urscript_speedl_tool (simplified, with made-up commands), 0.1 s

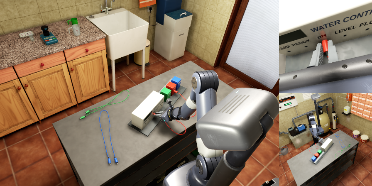R 135 1021 874, -64 62 46, 58 0 81, 14. Base. Camera 1929, 2 69 73, 100 -2 0

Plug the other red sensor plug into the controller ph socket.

speedl(in_tool([0.000, 0.000, 0.000, 0.00, 0.00, 0.00]), a=5)
rq_move(193)
set_base([0.000, 0.000, 0.00])
